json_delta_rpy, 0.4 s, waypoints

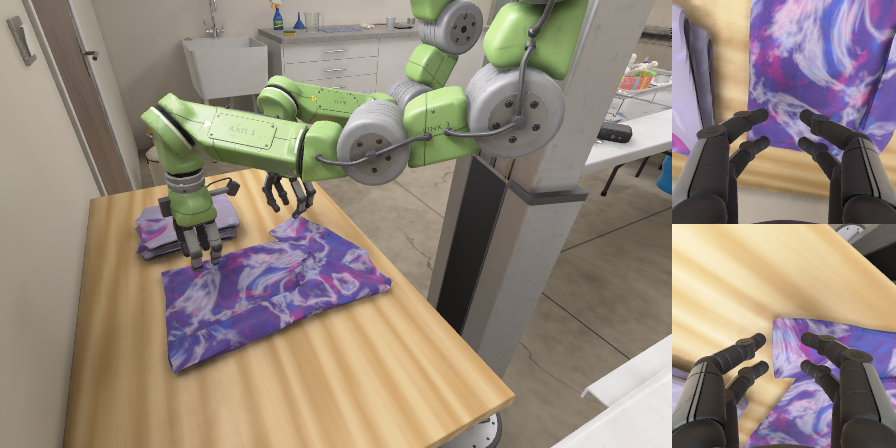R 336 -151 51, -2 2 -100, -75 66 3, 38, tips 19 -27 147, 18 27 147, -18 28 147, -18 -27 147. L 519 29 71, 4 0 -100, -43 90 -2, 34, tips 18 25 147, 18 -25 147, -18 -25 147, -18 25 147. Base. Camera 365 610 518, -15 -81 -57, -98 18 1

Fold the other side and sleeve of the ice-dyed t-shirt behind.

{"right": {"position": {"x": -2.3, "y": -0.1, "z": -4.5}, "rotation": {"roll": 0.0, "pitch": 0.2, "yaw": 0.9}, "grip": 0.31, "thumb": {"thumb_x": 0.0, "thumb_y": 0.7, "thumb_z": 0.0}, "index": {"index_x": 0.0, "index_y": 0.2, "index_z": 0.0}, "middle": {"middle_x": 0.0, "middle_y": 0.2, "middle_z": 0.0}, "ring": {"ring_x": 0.0, "ring_y": 0.7, "ring_z": -0.1}}, "left": {"position": {"x": 52.1, "y": -25.5, "z": -19.1}, "rotation": {"roll": 2.4, "pitch": 2.8, "yaw": -7.2}, "grip": 0.26, "thumb": {"thumb_x": 0.2, "thumb_y": -1.2, "thumb_z": 0.0}, "index": {"index_x": 0.0, "index_y": 1.4, "index_z": 0.0}, "middle": {"middle_x": 0.0, "middle_y": 2.8, "middle_z": 0.0}, "ring": {"ring_x": 0.0, "ring_y": -1.3, "ring_z": 0.0}}, "base": {"forward": 0.0, "left": 0.1, "turn_left": 0.0}}
